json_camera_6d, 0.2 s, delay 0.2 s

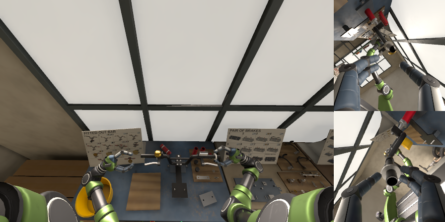R 309 281 693, -100 2 -2, 2 99 -11, 40, tips 0 -27 145, 12 32 146, -12 29 147. L -218 296 670, 99 -11 13, -12 -99 9, 45, tips 0 32 146, 12 -30 146, -12 -30 147. Base. Camera 1703, 0 -72 -69
{"right": {"position": [0.309, 0.281, 0.693], "rotation": [-0.021, 0.111, 0.994, 0.020, 0.994, -0.111], "gripper": 0.040, "thumb": [0.000, -0.027, 0.145], "index": [0.012, 0.032, 0.146], "middle": [-0.012, 0.029, 0.147]}, "left": {"position": [-0.218, 0.296, 0.670], "rotation": [-0.117, 0.103, 0.988, -0.119, -0.989, 0.089], "gripper": 0.045, "thumb": [0.000, 0.032, 0.146], "index": [0.012, -0.030, 0.146], "middle": [-0.012, -0.030, 0.147]}, "base": [0.000, 0.000, 0.000]}

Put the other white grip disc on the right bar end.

{"right": {"position": [0.310, 0.282, 0.693], "rotation": [-0.022, 0.111, 0.994, 0.019, 0.994, -0.111], "gripper": 0.043, "thumb": [0.000, -0.030, 0.145], "index": [0.012, 0.030, 0.147], "middle": [-0.012, 0.030, 0.147]}, "left": {"position": [-0.217, 0.296, 0.670], "rotation": [-0.117, 0.103, 0.988, -0.120, -0.989, 0.089], "gripper": 0.045, "thumb": [0.000, 0.032, 0.145], "index": [0.012, -0.031, 0.146], "middle": [-0.012, -0.030, 0.147]}, "base": [0.000, 0.000, 0.000]}
